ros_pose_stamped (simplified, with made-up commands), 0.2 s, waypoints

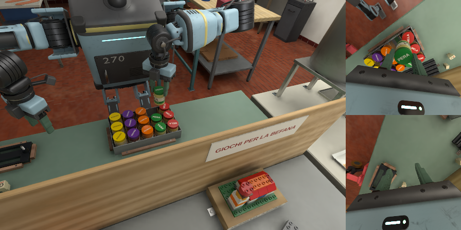R 409 -328 154, 0 0 -100, 70 71 0, 61. L 362 82 168, 0 1 -100, 71 71 0, 44. Base. Camera 917 -95 631, -64 28 -72, 35 94 6
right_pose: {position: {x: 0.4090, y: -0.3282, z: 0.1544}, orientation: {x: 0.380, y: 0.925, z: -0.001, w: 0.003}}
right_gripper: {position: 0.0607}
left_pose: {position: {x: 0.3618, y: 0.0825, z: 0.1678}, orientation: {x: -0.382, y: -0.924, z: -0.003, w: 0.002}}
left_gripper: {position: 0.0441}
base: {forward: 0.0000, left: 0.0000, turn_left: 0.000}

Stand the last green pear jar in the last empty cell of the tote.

right_pose: {position: {x: 0.4089, y: -0.3278, z: 0.1549}, orientation: {x: 0.380, y: 0.925, z: -0.001, w: 0.003}}
left_pose: {position: {x: 0.3557, y: 0.0604, z: 0.1579}, orientation: {x: -0.382, y: -0.924, z: 0.000, w: 0.001}}
left_gripper: {position: 0.0344}
base: {forward: 0.0000, left: 0.0001, turn_left: 0.000}
